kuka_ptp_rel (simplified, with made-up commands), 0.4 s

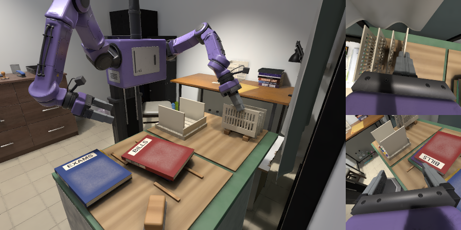R joints 152 24 -54 122 87 -97 51, 333 -384 163, 41 77 -49, 86 -51 -9, 94. L joints 116 4 48 73 78 56 55, 681 30 153, 57 2 -82, 0 -100 -3, 3. Torso joints 705. Base. Camera 938 -713 433, -60 70 -40, 76 65 0

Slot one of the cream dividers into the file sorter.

R: PTP_REL {A1 0.09, A2 -0.03, A3 -0.08, A4 -0.01, A5 -0.03, A6 -0.09, A7 0.10}
L: PTP_REL {A1 9.05, A2 -2.30, A3 1.75, A4 10.05, A5 1.98, A6 5.77, A7 7.46}
L: GRIP(0.0)
